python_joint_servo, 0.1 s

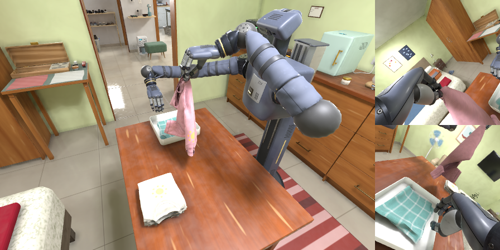R joints 74 29 -57 56 112 -92 -75, 606 -146 128, -4 19 -98, -20 96 20, 22, tips 15 28 124, 21 65 125, 4 65 125, -12 66 122, -28 68 109. L joints 118 52 -73 117 73 -80 55, 514 153 432, 42 -9 -90, -88 21 -43, 0, tips 15 -42 124, 22 -52 126, 3 -45 124, -13 -47 122, -27 -49 109. Torso joints 570. Base. Camera 645 762 679, -17 -78 -60, -98 22 0
right.servo_j([1.285, 0.505, -0.992, 0.979, 1.947, -1.600, -1.316])
right.gripper.move(0.022)
right.move_thumb(0.015, 0.028, 0.124)
right.move_index(0.021, 0.065, 0.125)
right.move_middle(0.004, 0.065, 0.125)
right.move_ring(-0.012, 0.066, 0.122)
right.move_little(-0.028, 0.068, 0.109)
left.servo_j([2.059, 0.906, -1.275, 2.041, 1.271, -1.392, 0.959])
left.gripper.move(0.000)
left.move_thumb(0.015, -0.042, 0.124)
left.move_index(0.022, -0.052, 0.126)
left.move_middle(0.003, -0.045, 0.124)
left.move_ring(-0.013, -0.047, 0.122)
left.move_little(-0.027, -0.049, 0.109)
torso.move(0.570)
base.move(0.000, 0.000, 0.000)

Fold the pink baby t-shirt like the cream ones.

right.move_thumb(0.015, 0.029, 0.124)
right.move_index(0.021, 0.066, 0.125)
right.move_middle(0.004, 0.066, 0.125)
right.move_little(-0.028, 0.067, 0.109)
left.servo_j([2.068, 0.916, -1.264, 2.066, 1.282, -1.414, 0.979])
left.move_thumb(0.020, -0.078, 0.104)
left.move_index(0.019, -0.029, 0.115)
left.move_middle(0.006, -0.037, 0.119)
base.move(0.000, 0.000, -0.001)
